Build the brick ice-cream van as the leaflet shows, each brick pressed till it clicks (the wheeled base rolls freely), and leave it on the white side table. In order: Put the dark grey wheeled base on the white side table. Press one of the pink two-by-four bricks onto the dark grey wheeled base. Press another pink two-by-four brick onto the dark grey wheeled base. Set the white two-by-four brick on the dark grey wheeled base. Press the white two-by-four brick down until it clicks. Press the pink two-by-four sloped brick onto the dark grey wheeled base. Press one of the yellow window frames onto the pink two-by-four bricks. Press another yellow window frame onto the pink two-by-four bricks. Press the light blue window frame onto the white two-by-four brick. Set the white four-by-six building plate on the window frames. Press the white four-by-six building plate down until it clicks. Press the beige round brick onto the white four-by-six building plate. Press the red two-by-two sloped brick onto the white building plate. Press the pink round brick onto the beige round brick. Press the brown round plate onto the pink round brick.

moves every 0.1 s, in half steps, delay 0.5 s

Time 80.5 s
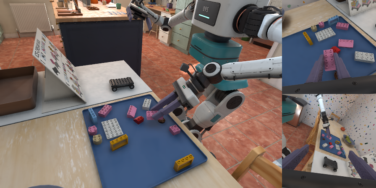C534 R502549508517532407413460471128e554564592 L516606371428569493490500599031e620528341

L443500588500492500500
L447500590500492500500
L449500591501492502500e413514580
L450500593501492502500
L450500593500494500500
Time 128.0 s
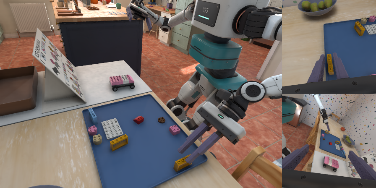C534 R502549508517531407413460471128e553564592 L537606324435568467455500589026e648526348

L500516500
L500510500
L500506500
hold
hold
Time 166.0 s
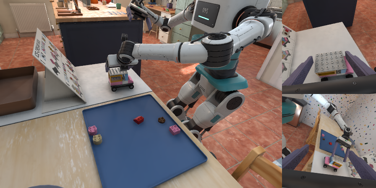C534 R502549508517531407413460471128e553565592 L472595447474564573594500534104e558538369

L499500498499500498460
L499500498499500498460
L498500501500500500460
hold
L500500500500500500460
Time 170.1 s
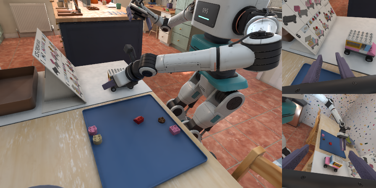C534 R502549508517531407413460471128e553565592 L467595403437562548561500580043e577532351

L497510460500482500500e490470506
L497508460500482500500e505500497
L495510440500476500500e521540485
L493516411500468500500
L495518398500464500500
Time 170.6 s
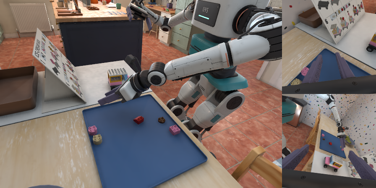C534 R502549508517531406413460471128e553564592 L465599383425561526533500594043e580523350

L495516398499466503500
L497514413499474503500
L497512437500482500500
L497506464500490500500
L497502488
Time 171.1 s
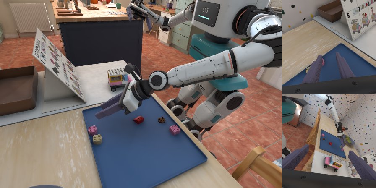C534 R502549508517531407413460471128e553564592 L464603365421561508510500599043e583527348

hold
L500500500
hold
L500510500
L500524500e493508504
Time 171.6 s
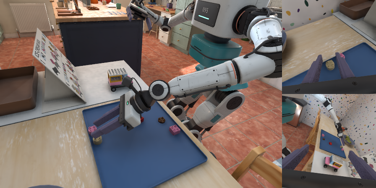C534 R502549508517531407413460471128e553564592 L464606348421560494492500600043e586533347

L500534500e490514506
L500540500
L500536500
L500526500
L500514500
L500508500
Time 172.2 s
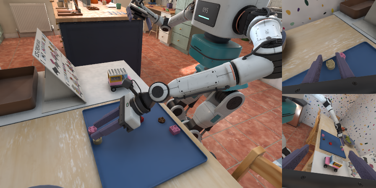C534 R502549508517531407413460471128e553564592 L464607348421560494492500600043e585534348

hold
hold
L500500500500500500460
L500500500500500500460
L500500500500500500460
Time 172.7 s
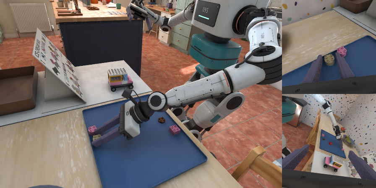C534 R502549508517531407413460471128e553564592 L464616348421560494492500600043e583540349

hold
L502500499500500500490
L502500499500498500490
L500500500500498500490
hold
hold
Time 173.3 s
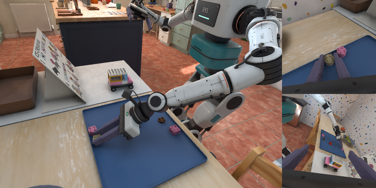C534 R502549508517531407413460471128e553564592 L464617348420560494492500600031e583540350

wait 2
L501482502
L500460507
L501450532e505474492
L503452559
L502458578
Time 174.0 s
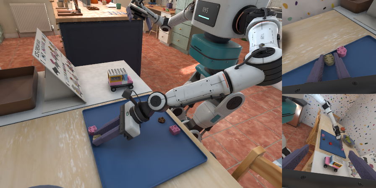C534 R502549508517531407413460471128e553564592 L464617348421560493491500600030e583540349

L503466591500502500500
L505472597
L503476598e477504512
L502478597e468502517
L502478597e463502520
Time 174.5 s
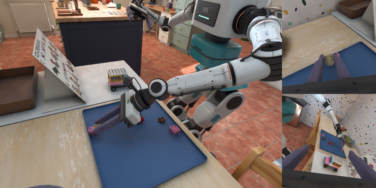C534 R502549508517531407413460471128e553564592 L464607355421560493491500600030e585536348

L505478597e459504525
L505478597e456506528
L502478597e451502534
L502478597e450502537
L505480597e448502542
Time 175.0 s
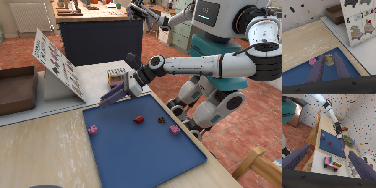C534 R502549508517531407413460471128e553564592 L465599381420560493492500600030e581537350

L505480597
L503480598
L503484598
L502492590e453502561
L502500578
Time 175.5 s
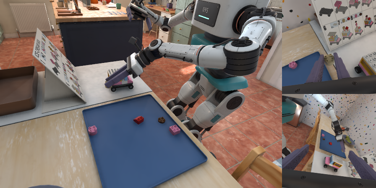C534 R502550508517531407413460471128e553564592 L465593409421560493492500600030e569538358

L502512555
L502520531
L501514513
hold
L500502500
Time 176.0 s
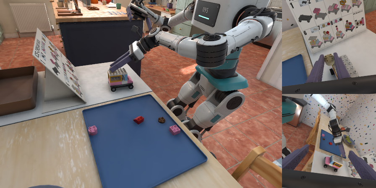C534 R502549508517531407413460471128e553564592 L466588433421560493492500600030e554539374

hold
hold
L500504500
L503506501
L503506501
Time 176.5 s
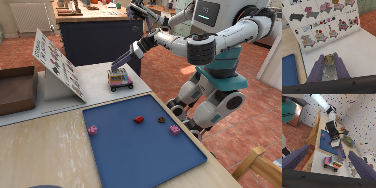C534 R502549508517531407413460471128e553564592 L467591444420560493492500600030e551542380

hold
hold
hold
L499500498498500501500
L497502499498500504500
L498504501
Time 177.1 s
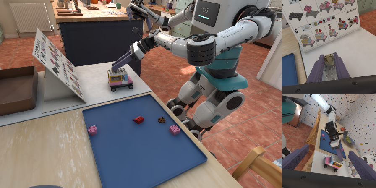C534 R502549508517531407413460471128e553564592 L467592444421560494492500600030e551543380

L501506502
L502510499501500497500
L504518500502500492500
L506528499502500492500
L507536496500500493500
L507534496499500491500
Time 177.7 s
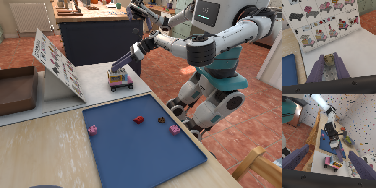C534 R502549508517531407413460471128e553564592 L467593444420559493492501600030e551543380

hold
hold
hold
L503520498500500496500
L502510499499500498500
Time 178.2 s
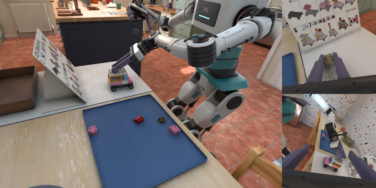C534 R502549508516531406413460471128e553564592 L467594444420560494492500600030e551544380

L500504500
L500502500499500498510
hold
hold
hold
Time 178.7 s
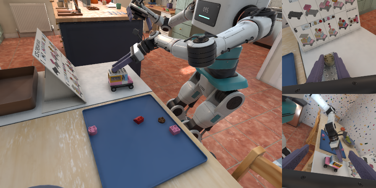C534 R502549508516531406413460471128e553564592 L467594444420560494492500600030e551544380

hold
hold
L497496499
L498478501e496482498
L501460497500498500500e495472496
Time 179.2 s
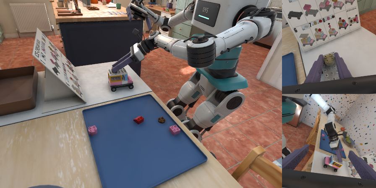C534 R502549508517531407413460471128e553564592 L467594444420560494492500600041e551544380

L507452484501488497500
L512456469501476495500
L518474459501468495500
L520494451501466495503
L520504451501466495500
L520508451502464492500e491486512
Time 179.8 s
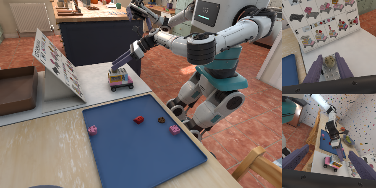C534 R502549508517531407413460471128e553564592 L467589444421560493491500600040e550541380

L520512455502464492500e489478513
L519512458503464493500e489476516
L520512460504464495500e491476512
L520512460504464495500e493478509
L520514463503466493500e493480511
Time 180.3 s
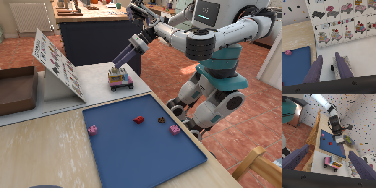C534 R502549508517531407413460471128e553564592 L472584432429565473464500593040e549538381

L519514465505466492500e492482514
L519512465506464494500e494484510
L519512465505464497500e497494507
L520514467505466497500e497496507
L520514467506466494500e497492507
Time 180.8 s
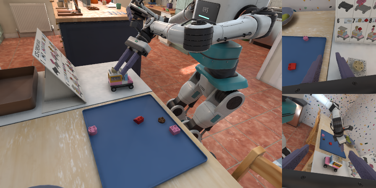C534 R502549508517531407413460471128e553564592 L477586422444569455437499578043e547532385

L518512468507464496500e497486507
L519514470506464499500e498484504
L519512470506466499500e498486501
Re501498502 L519512470508466498500e500488500
L519512470508464498500e502496496
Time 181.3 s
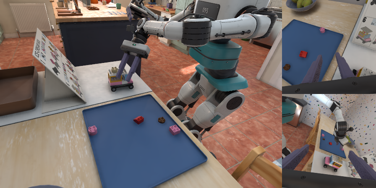C534 R502549508517531407413460471128e553564592 L483591411467574442413500549043e545529387

L518514471506466499500
L518514471507466500500
L519514470507464500500
L519514470507464500500
L519514470507466500500
